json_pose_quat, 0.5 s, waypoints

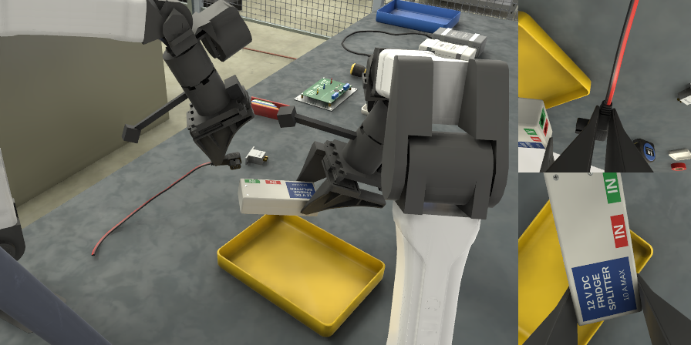R 365 -53 115, -13 40 -91, 81 57 13, 56. L 360 105 136, 28 -32 -90, 80 59 4, 11. Camera -210 -280 590, 72 38 -58, 48 -88 1
{"right": {"position": [0.365, -0.053, 0.115], "rotation": [0.153, -0.439, -0.873, -0.151], "gripper": 0.056}, "left": {"position": [0.360, 0.105, 0.136], "rotation": [0.204, 0.443, 0.869, -0.078], "gripper": 0.011}}

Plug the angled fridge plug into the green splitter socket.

{"right": {"position": [0.361, -0.052, 0.115], "rotation": [0.156, -0.443, -0.870, -0.148], "gripper": 0.051}, "left": {"position": [0.359, 0.088, 0.136], "rotation": [0.203, 0.449, 0.867, -0.078], "gripper": 0.001}}
